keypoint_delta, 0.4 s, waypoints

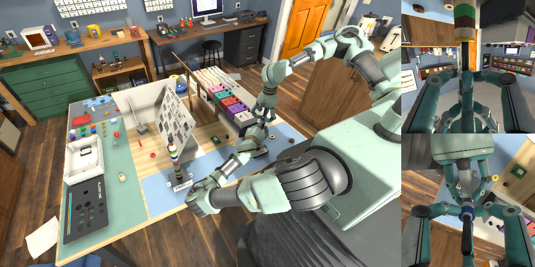R 277 613 719, 0 100 0, -41 0 91, 25, tips 0 -22 132, 16 9 132, -17 11 132. L 273 662 719, 48 18 86, -80 49 35, 27, tips 0 16 138, 20 -16 151, 19 10 120. Base. Camera 857, -4 70 71, 100 5 0

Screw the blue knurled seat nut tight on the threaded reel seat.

R503500500465500515533500485t500508495i487494492m511490492 L503500499513491493489506504t500487492i489514495m500500500 B500500500
